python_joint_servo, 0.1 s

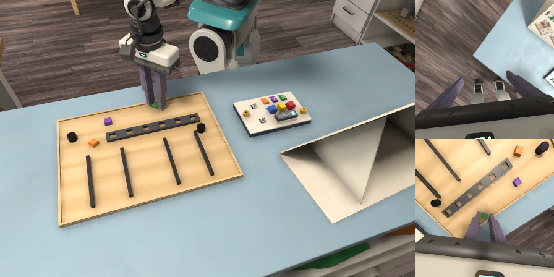R joints 104 49 112 118 98 57 -75, -4 -562 28, 0 0 -100, -100 5 0, 25. L joints 99 12 -87 88 99 -95 77, 441 0 234, 0 0 -100, 0 -100 0, 128. Torso joints 390. Base. Camera 342 -1037 552, -25 60 -76, 91 41 3
right.servo_j([1.811, 0.855, 1.959, 2.056, 1.706, 0.992, -1.304])
right.gripper.move(0.025)
left.servo_j([1.725, 0.209, -1.517, 1.539, 1.720, -1.660, 1.342])
left.gripper.move(0.128)
torso.move(0.390)
base.move(0.000, 0.000, 0.000)

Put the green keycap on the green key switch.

right.servo_j([1.809, 0.859, 1.966, 2.051, 1.710, 0.986, -1.306])
